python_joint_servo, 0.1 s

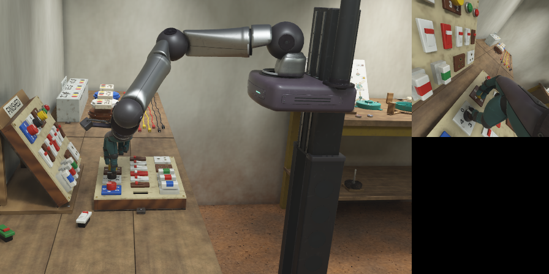R joints 14 96 64 77 64 -101 -33, 580 67 84, 3 -13 -99, 20 -97 13, 34, tips 14 23 124, 23 72 125, 7 72 125, -10 41 66, -22 39 60. Torso joints 848. Base. Camera 550 1355 559, -18 -94 -28, -98 17 6
arm.servo_j([0.239, 1.670, 1.124, 1.339, 1.122, -1.758, -0.582])
arm.gripper.move(0.034)
arm.move_thumb(0.014, 0.023, 0.124)
arm.move_index(0.023, 0.072, 0.125)
arm.move_middle(0.007, 0.072, 0.125)
arm.move_ring(-0.010, 0.041, 0.066)
arm.move_little(-0.022, 0.039, 0.060)
torso.move(0.848)
base.move(0.000, 0.000, 0.000)

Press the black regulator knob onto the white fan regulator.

arm.servo_j([0.224, 1.703, 1.101, 1.300, 1.108, -1.729, -0.580])
arm.move_thumb(0.015, 0.022, 0.124)
arm.move_middle(0.006, 0.072, 0.125)
arm.move_ring(-0.010, 0.041, 0.065)
arm.move_little(-0.021, 0.039, 0.060)
